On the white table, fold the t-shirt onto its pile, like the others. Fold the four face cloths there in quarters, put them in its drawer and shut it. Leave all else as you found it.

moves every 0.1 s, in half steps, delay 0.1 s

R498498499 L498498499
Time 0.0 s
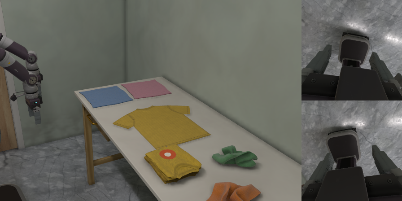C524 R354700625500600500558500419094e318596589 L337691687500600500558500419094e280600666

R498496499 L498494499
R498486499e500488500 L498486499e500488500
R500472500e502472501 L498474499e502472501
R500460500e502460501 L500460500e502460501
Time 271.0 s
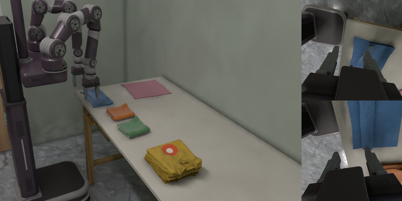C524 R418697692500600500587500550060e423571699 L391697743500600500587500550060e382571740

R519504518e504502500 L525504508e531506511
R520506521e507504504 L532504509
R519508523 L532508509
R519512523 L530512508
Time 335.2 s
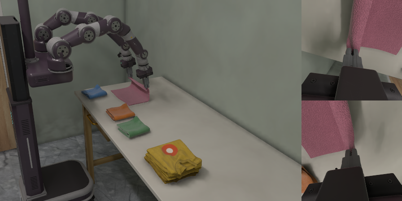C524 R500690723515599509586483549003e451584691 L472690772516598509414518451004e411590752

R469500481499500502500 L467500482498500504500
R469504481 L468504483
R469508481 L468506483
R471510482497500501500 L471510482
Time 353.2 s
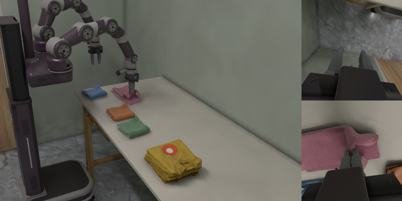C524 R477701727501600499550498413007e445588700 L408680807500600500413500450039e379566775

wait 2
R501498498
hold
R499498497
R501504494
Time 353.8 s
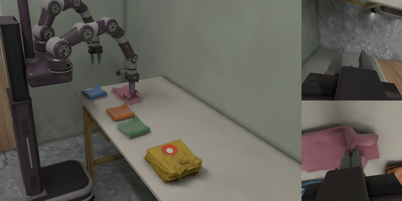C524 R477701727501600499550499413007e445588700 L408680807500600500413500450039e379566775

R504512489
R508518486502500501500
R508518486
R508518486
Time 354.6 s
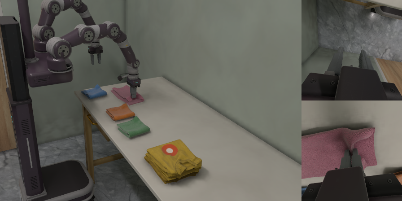C524 R480708722500600500550500414009e448594698 L407680806500600500413500450039e379566775

R504504489500500500516
R506496489
R504492489500500500512
R504492489
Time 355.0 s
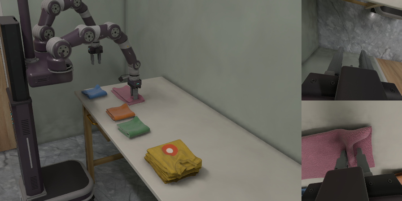C524 R481708720500600500550500414036e449593696 L408680807500600500413500450039e379566775

R503494490500500500512
R503494490
R504494489500500500512
R506494489
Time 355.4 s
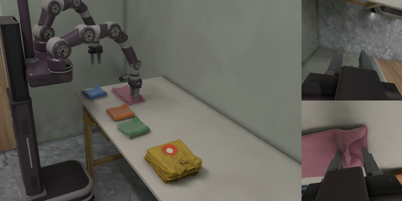C524 R482707718500600500550500414060e450593695 L408680806500600500413500450039e379566775

R504496489
R502496492
hold
hold
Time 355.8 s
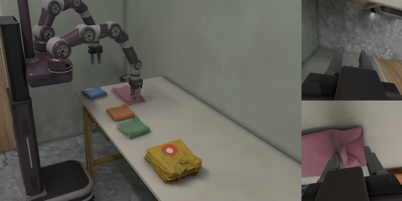C524 R483707717500600500550500414060e450592694 L408680806500600500413500450039e379566775

hold
R499504502502500501500
R499508502
R499508502504500502500
R501508503
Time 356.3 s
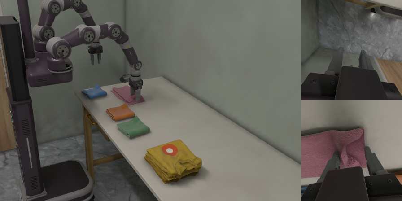C524 R483708718499600501550501414060e451593694 L408680806500600500413500450039e379566775

R501510503504500500500
R499510502504500500500
R499506502504500502500
R500504500
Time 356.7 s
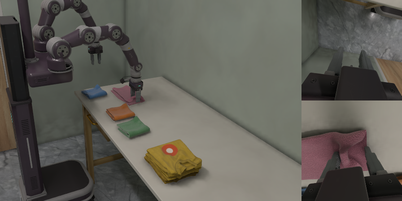C524 R483710718498600503550504414060e451595694 L408680806500600500413500450039e379566775

R498504499500500500497
R498506499
R499506497
R499506497
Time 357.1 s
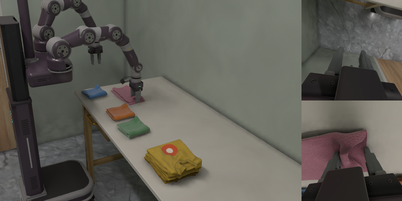C524 R483711719498600504550504414057e451597694 L407680806500600500413500450039e379566775

hold
hold
R497506501500502500497
R495506504502502501491
R493506505
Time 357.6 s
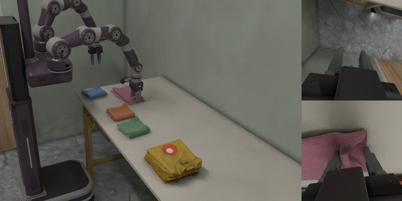C524 R483711719498600504550505413055e451597694 L407680806500600500413500450039e380567775

R494506503500500500496
R494506503
R494506503502500501495
R493506505
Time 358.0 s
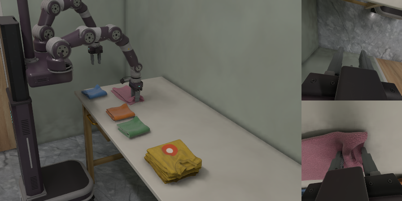C524 R482711720498600505550505413044e451597695 L408680806500600500413500450039e380567775

R494506503502500501495
R494506503
R494506503502500501496
R493506505
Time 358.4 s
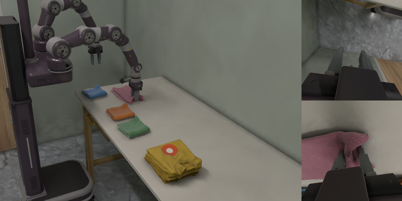C524 R482711721497600506549507413030e451597695 L407680806500600500413500450039e380567775

R494506503504500502495
R492506502
R492506502503498504494
R493506505
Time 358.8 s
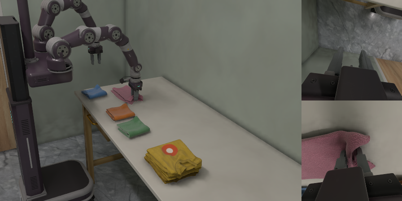C524 R481711722496600508550509414021e451597695 L408680806500600500413500450039e380567775

R494506503502500501494
R493506505502500501500
R493506505502500501494
R493506505
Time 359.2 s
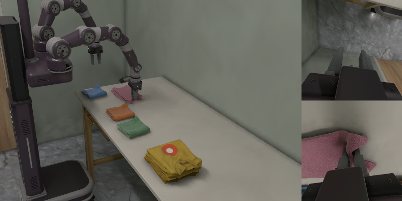C524 R481711724495599509550510414014e451597695 L407680806500600500413500450039e380567775

R492508502500500500493
hold
R494508499499500502495
R496508500499500502495
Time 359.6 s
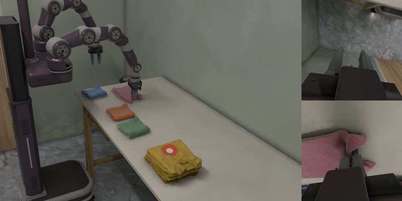C524 R480711724495599509550510414010e450597695 L407680806500600500413500450039e380567775

R496508500500500500495
hold
hold
hold
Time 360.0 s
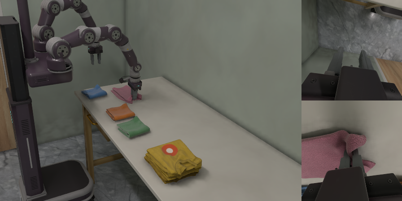C524 R480711724495599509549510414010e450597695 L407680806500600500413500450039e380567775

R494498499497500501500
R493490501494500499500
R492484502493500496500
R490476501493500496500
R492472502493500496500
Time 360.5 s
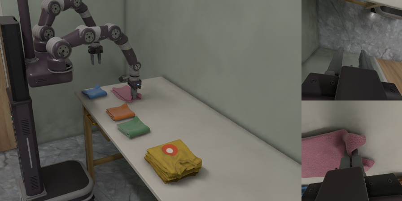C524 R479709725497600506549506413008e448594697 L408680807500600500413500450039e379566775

R492472502491500495500
R491472509491500495500
R489474512493500496500
R487476516495500497500
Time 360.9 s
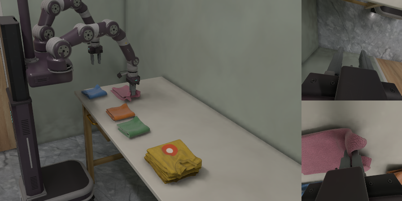C524 R477703726500600500550500413008e445589700 L408680806500600500413500450039e379566775

R486478517496500498500
R491486511
hold
hold
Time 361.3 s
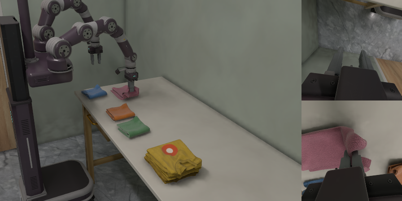C524 R475700730501600498550498413008e443587701 L407680807500600500413500450039e379566775

R499498497498500499500
hold
hold
hold
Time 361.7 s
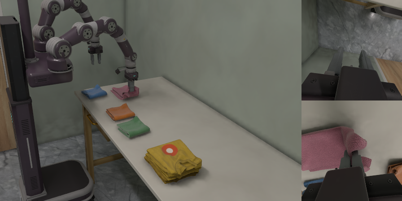C524 R476699730502600497550497413008e443587702 L408680807500600500413500450039e379566775

R492492510498500499500
R485486519496500498500
R481484526494500494500
R480488528492498493500
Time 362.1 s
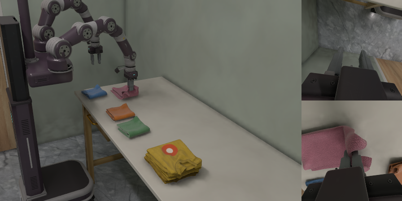C524 R474698732503600496550495413008e440587704 L408680806500600500413500450039e379566775

R480492528491500495500
R483496527491500495500
R481502526491500495500
R482506524492500493500
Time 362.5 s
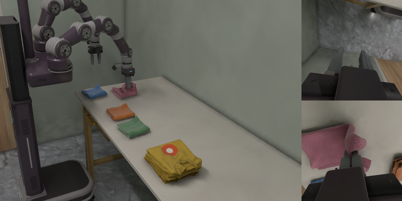C524 R470697738506599490550488414008e436588708 L407680807500600500413500450039e379566775

R483510523494500494500
R483512523493500496500
R484512521493500496500
R485512519496500495500
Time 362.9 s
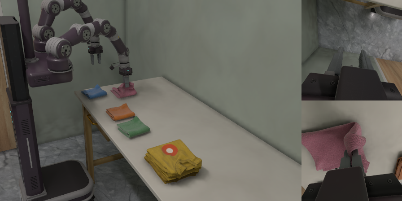C524 R466699744510598483549481415008e432595714 L407680807500600500413500450039e379566775

R486512517497500496500
R488512514496500498500
R491510513496500498500
R490510510497500496500
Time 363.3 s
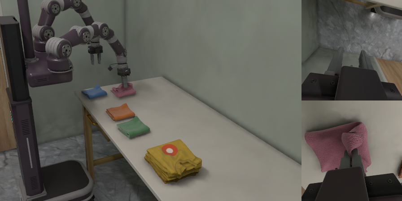C524 R464702748511597481548477416008e429600717 L407680807500600500413500450039e379566775

R493506505
hold
hold
hold
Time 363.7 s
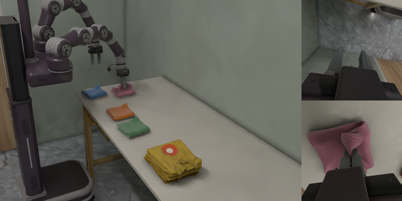C524 R463703750513597480548476416008e428601717 L407680807500600500413500450039e379566775

R496496503
R494496506501500503500
R492498510503500504500
R493498508505500503500
R493498508
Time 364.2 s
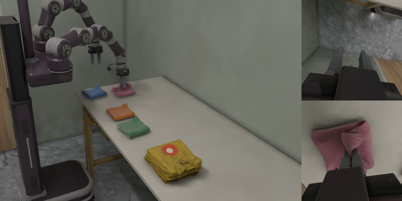C524 R462703751511597481548478415008e428602717 L407680807500600500413500450039e379566775

R493496508505500503513
R490496510505500503500
R489496512505500503518
R488498514505500503500
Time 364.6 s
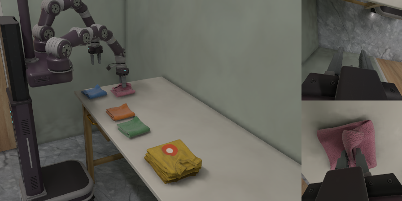C524 R460703754510598485549482415032e427601718 L408680807500600500413500450039e379566775

R490498515505500503511
R490498515505500503500
R488498514505500503511
R488498514505500503500
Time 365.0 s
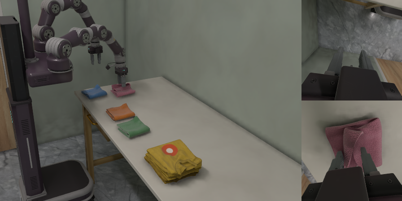C524 R458703757508599488549485414043e427602718 L407680807500600500413500450039e379566775

R489496517505500503511
R489498517505500503500
R490498515505500503512
R488498514505500503500
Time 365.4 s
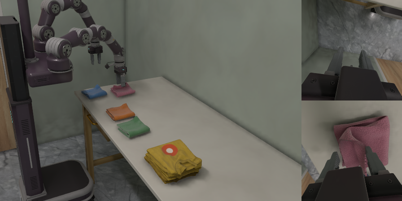C524 R456703762505599491549490414076e426603719 L407680807500600500413500450039e379566775

R489498512505500503500
R492498507
R497498501
hold
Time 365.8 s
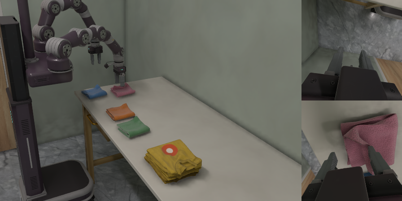C524 R454703764504600494549493413077e425603719 L407680807500600500413500450039e379566775

hold
hold
R498498499
R495496504504498502500
R490496510507498504500
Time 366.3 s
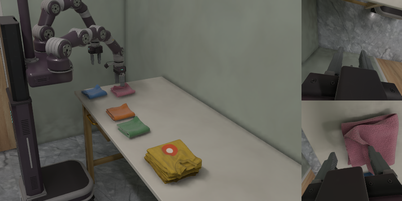C524 R454703765503600495550494414077e425603719 L408680807500600500413500450039e379566775

R488494514511500506500
R486494517512502507500
R484496521512500507500
R483498523511500509500
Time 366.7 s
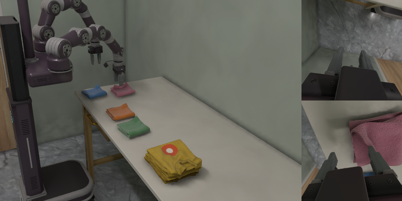C524 R452702768500600502550502413077e425602719 L407680807500600500413500450039e379566775

R483498523511500509500
R486494522512500507500
R485492519512500507500
R486488517511500506500
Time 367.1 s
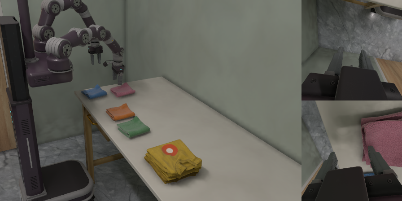C524 R448702774494599511549512414077e425602719 L408680807500600500413500450039e379566775

R490486515509500505500
R491486511
R495490504504500502500
hold
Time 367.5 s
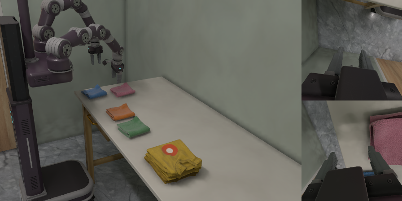C524 R446699777492599515549517415077e425601719 L407680807500600500413500450039e379566775

hold
hold
R507494483500500500496
R515490469500500500493
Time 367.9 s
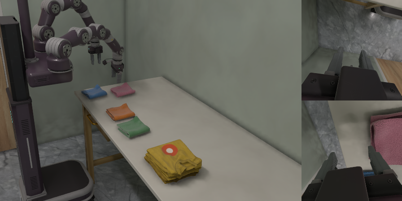C524 R446699777491598515549517415076e425601719 L408680807500600500413500450039e379566775

R520486461
R521486457498500499495
R524488452
R525490450498500499495
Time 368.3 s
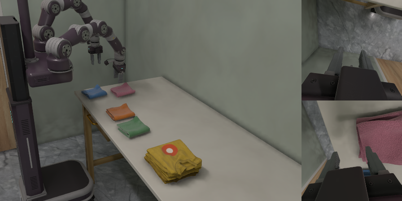C524 R451697769492599515549517414065e428595716 L408680806500600500413500450039e380566775

R529492447
R529494447498500499495
R528500445
R530504446
